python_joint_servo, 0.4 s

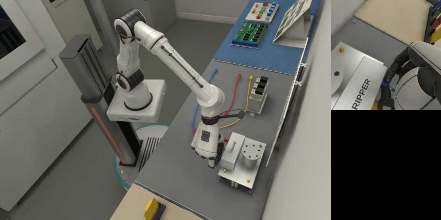R joints 30 17 108 -46 55 90, 531 -342 81, 23 15 -96, -33 -92 -23, 0, tips 22 52 155, 26 80 158, 10 64 89, -15 61 79, -31 59 72. Torso joints 495. Base. Camera 544 -840 977, -25 62 -74, 97 19 -16
arm.servo_j([0.522, 0.301, 1.878, -0.799, 0.956, 1.567])
arm.gripper.move(0.000)
arm.move_thumb(0.022, 0.052, 0.155)
arm.move_index(0.026, 0.080, 0.158)
arm.move_middle(0.010, 0.064, 0.089)
arm.move_ring(-0.015, 0.061, 0.079)
arm.move_little(-0.031, 0.059, 0.072)
torso.move(0.495)
base.move(0.000, 0.000, 0.000)

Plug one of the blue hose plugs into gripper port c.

arm.servo_j([0.522, 0.279, 1.882, -0.797, 0.974, 1.548])
arm.gripper.move(0.003)
arm.move_thumb(0.022, 0.050, 0.155)
arm.move_index(0.026, 0.082, 0.158)
arm.move_middle(0.009, 0.064, 0.089)
arm.move_ring(-0.014, 0.061, 0.080)
